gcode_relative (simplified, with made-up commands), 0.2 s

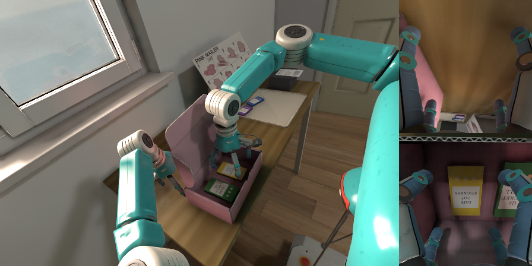R 454 -6 804, 0 -1 -100, 65 76 0, 102, tips 0 -58 123, 58 0 123, 0 58 123, -58 0 123. L 589 107 782, -4 -38 -92, 65 69 -32, 126, tips 0 72 123, 73 0 123, 0 -73 123, -73 0 123. Base. Camera 205 341 1273, 57 -55 -61, -78 -59 -20

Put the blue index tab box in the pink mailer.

T1 G91 G1 X-24.6 Y-17.1 Z29.2 A0.0 B0.0 C0.0 S102.2
